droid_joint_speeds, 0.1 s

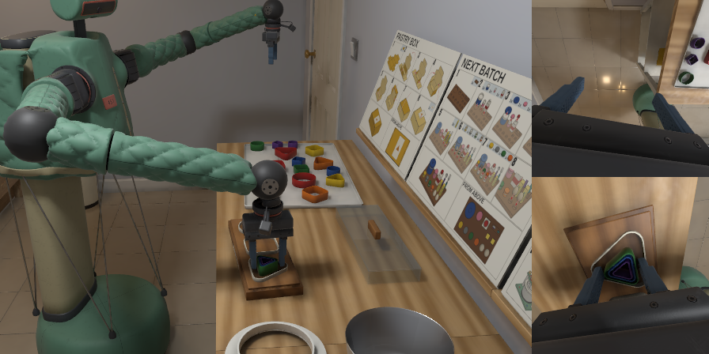R joints 106 68 -119 86 -83 76 -93, 782 -641 53, 0 0 -100, -95 -31 0, 56. L joints 99 82 -78 105 -83 109 -155, 630 608 315, 0 0 -100, 0 -100 0, 110. Torso joints 600. Base. Camera 930 -1704 704, -13 92 -38, 99 14 0

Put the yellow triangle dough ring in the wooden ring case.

[0.02, 0.01, 0.01, 0.00, 0.00, 0.02, 0.00, 0.43, 0.00, 0.00, 0.00, 0.00, 0.00, 0.00, 0.00, 0.00, 0.000, 0.000, 0.000, 0.00]
